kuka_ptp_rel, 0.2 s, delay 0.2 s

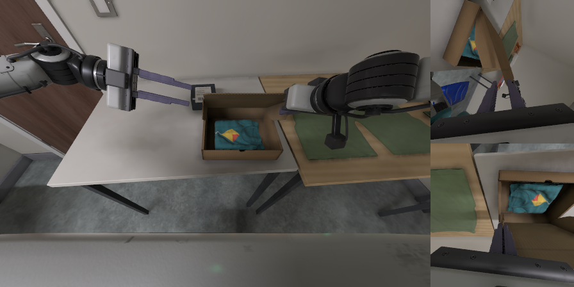R joints 126 56 -125 134 -120 65 93, 491 -220 179, 65 1 -76, 9 99 8, 3. L joints 100 62 -105 105 -15 46 43, 456 76 263, 4 -95 -30, 59 -22 78, 29. Torso joints 329. Base. Head 0 54. Camera 142 0 488, 58 0 -81, 0 -100 0

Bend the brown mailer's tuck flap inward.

R: GRIP(3.7)
L: PTP_REL {A1 -5.84, A2 -0.74, A3 2.62, A4 -1.50, A5 6.62, A6 1.31, A7 -4.03}
